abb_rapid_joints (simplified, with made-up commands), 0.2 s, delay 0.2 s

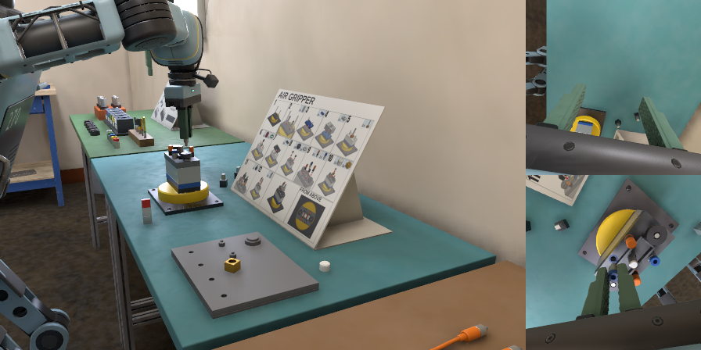R joints 128 3 -104 85 106 -78 109, 469 53 167, 0 1 -100, -50 -87 -1, 12. L joints 126 65 -77 106 -77 111 -36, 441 362 304, 0 0 -100, 99 17 0, 68. Torso joints 434. Base. Camera 359 -1083 381, 25 93 -28, 96 -27 -1
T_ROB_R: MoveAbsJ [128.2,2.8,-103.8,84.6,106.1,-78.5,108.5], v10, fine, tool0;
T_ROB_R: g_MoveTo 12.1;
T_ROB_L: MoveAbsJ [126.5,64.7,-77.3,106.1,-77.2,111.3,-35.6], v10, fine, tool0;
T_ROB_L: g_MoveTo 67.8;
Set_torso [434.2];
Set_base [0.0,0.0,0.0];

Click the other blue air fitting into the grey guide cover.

T_ROB_R: MoveAbsJ [126.7,2.5,-105.1,85.4,103.6,-76.7,109.7], v80, fine, tool0;
T_ROB_R: g_MoveTo 0.0;
Set_base [0.1,-0.2,0.0];
